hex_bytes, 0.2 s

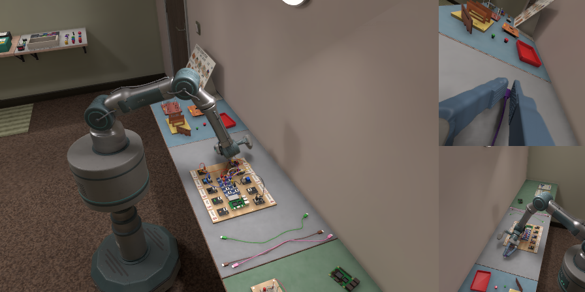R -3 1024 1455, -11 46 88, 94 -23 24, 9. Base. Camera 1063, -2 58 81, 100 3 0

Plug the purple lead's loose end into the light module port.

88C81C7027E077D866ED3800800800
